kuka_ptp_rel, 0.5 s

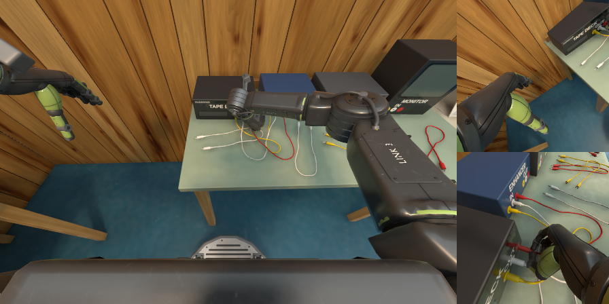R joints 86 12 -104 72 -121 87 -9, 615 -91 840, 50 21 -84, -4 -96 -26, 0, tips 18 37 106, 20 54 108, 7 45 63, -10 43 56, -22 42 51. L joints 100 85 -67 127 85 -88 42, 378 342 1078, 1 0 -100, -100 0 -1, 96, tips 15 12 123, 21 -106 124, 4 -106 125, -13 -107 122, -28 -104 102. Torso joints 370. Base. Head 0 54. Camera 91 2 1330, 59 0 -81, 0 -100 0

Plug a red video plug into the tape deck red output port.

R: PTP_REL {A1 -0.02, A2 -0.23, A3 0.02, A4 -0.44, A5 0.02, A6 -0.09, A7 -0.19}
L: PTP_REL {A1 0.00, A2 0.09, A3 0.01, A4 0.03, A5 0.04, A6 0.04, A7 -0.05}
